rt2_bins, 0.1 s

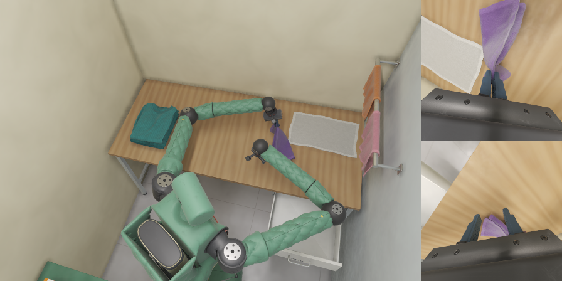R 649 74 991, 16 9 -98, 5 99 10, 49. L 913 166 991, 16 -28 -95, -58 75 -32, 5. Base. Camera -103 -501 2698, 31 44 -84, 72 -69 -10

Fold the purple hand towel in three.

0 127 129 128 127 129 130 142 128 131 128 129 127 126 251 128 128 128
